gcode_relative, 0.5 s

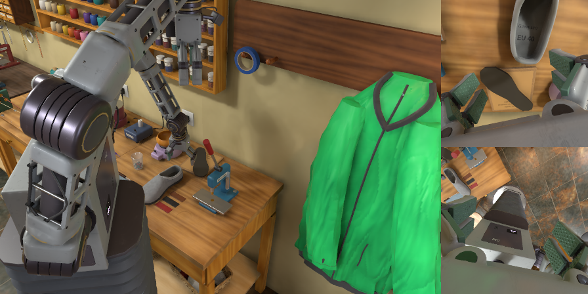R 352 15 1655, 0 0 -100, 0 -100 0, 112. L 323 576 984, 5 17 -98, -92 39 3, 105. Camera 323 -795 2002, 11 81 -57, 99 -12 2

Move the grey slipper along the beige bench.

T2 G91 G1 X-74.4 Y-32.3 Z1.0 A-6.3 B1.3 C-17.1 S105.5
